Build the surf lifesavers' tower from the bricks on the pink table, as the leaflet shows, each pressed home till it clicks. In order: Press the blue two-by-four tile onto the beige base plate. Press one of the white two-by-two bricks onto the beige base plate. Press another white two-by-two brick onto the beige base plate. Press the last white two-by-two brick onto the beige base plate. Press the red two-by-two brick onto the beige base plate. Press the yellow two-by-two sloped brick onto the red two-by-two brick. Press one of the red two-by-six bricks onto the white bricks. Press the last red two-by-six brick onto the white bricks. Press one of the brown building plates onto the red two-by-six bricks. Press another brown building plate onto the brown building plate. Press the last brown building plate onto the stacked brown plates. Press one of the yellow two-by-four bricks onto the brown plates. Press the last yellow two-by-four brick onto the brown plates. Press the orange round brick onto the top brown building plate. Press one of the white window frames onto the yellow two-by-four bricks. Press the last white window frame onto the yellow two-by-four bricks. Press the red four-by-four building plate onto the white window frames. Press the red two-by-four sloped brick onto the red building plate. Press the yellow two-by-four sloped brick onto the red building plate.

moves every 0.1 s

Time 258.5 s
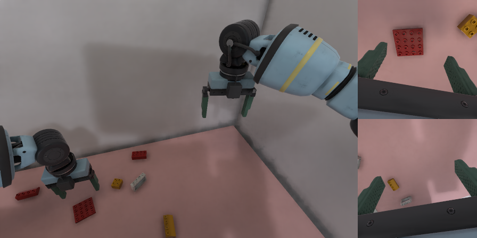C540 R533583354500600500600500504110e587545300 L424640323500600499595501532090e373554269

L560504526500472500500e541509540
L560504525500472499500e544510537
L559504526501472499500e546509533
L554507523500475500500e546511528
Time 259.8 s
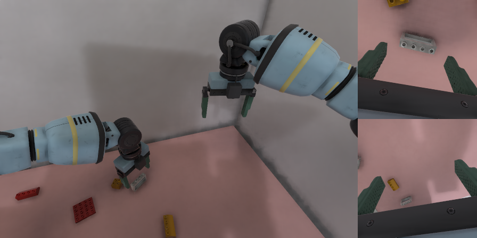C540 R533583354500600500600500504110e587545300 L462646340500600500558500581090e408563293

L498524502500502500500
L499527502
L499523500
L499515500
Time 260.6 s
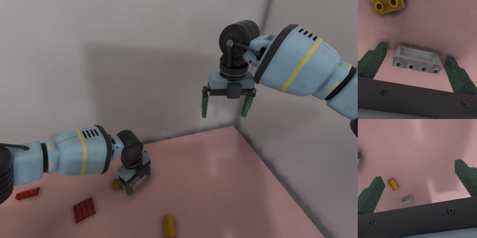C540 R533583354500600500600500504110e587545300 L462658340500600499560500580090e411570292

L500500501500500500460
L500500500500500500460
L500500500500500500460
L499500500500500500490
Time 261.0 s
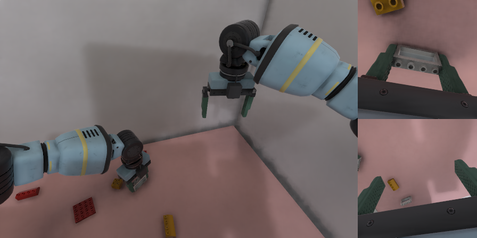C540 R533583354500600500600500504110e587545300 L462658340500600500560500580063e411570292

L500500500500500500490
L500499500500500500490
L500496500e500495502
L499493500e497492501
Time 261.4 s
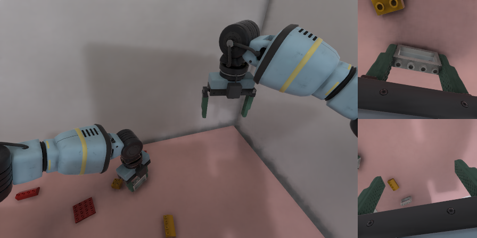C540 R533583354500600500600500504110e587545300 L462657340500600500560500580063e411569292

L492487498500501500500
L483482495499502500500
L469481491499504500500
L457484487500505500500
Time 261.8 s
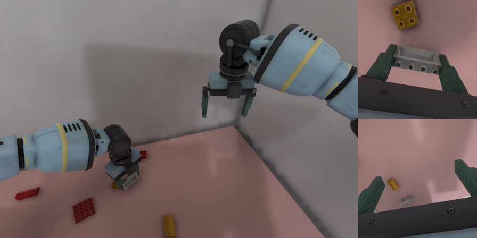C540 R533583354500600500600500504110e587545300 L452649338500600499563501577063e403564290

L447487484500506500500e455485478
L443491483500507500500e456486474
L441493482499507500500e457489469
L441494482499507500500e461491467
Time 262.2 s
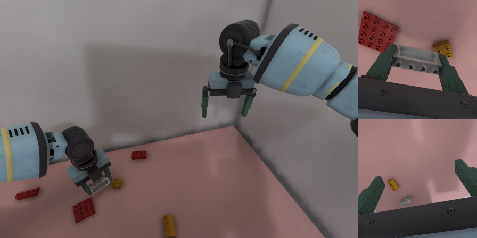C540 R533583354500600500600500504110e587545300 L431646331500600499570500572063e384559279

L440494482500507500500e464491466
L439494482500507500500
L440494482499507500500
L440494482499507500500
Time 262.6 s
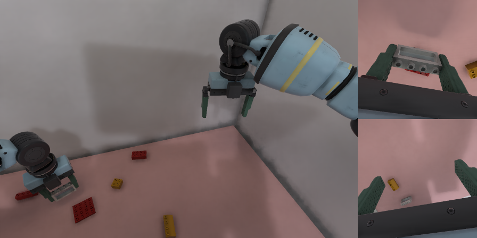C540 R533583354500600500600500504110e587545300 L402643323501600499578500563063e369556263

L440495482500507501500
L440494482500507501500e481493465
L440494483500507500500e485493469
L441494483500507500500e488495472
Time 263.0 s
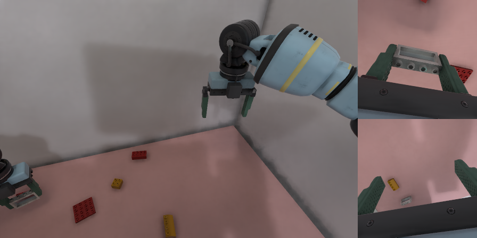C540 R533583354500600500600500504110e587545301 L376641315501600499584500554063e361554249

L440495482500507500500
L440494482500507500500
L440494482500507500500
L440494482500507501500
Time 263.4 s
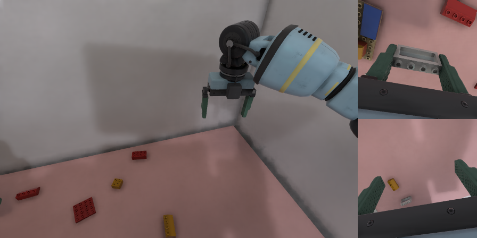C540 R533583354500600500600500504110e587545301 L350638308501600499589500545063e357553238

L440495482500507501500
L440495482500507501500
L440496482500507501500
L442497483500507501500
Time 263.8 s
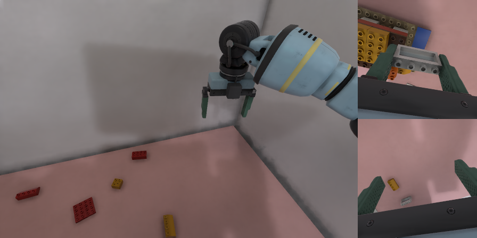C540 R533583354500600500600500504110e587545301 L324636300500600499593500536063e356554235

L448500485500507500500e504505517
L457502487500506500500e506506520
L470503492
L483504495500502501500
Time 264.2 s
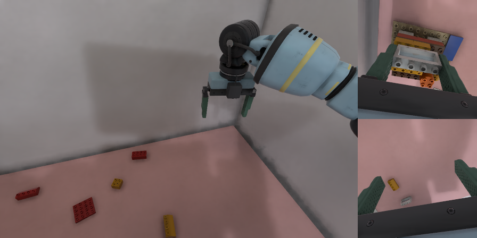C540 R533583354500600500600500504110e587545300 L308637295501600499596499530063e359556242

L493502498
hold
hold
hold
L500505499
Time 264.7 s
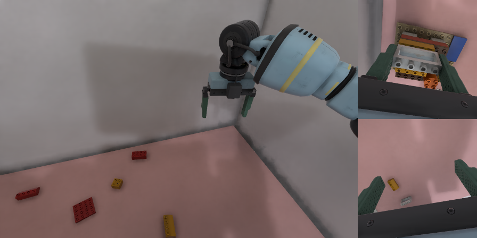C540 R533583354500600500600500504110e587545300 L307637295500600499596500529063e359557244

L500509499500499500500
hold
L502502500
L500501501
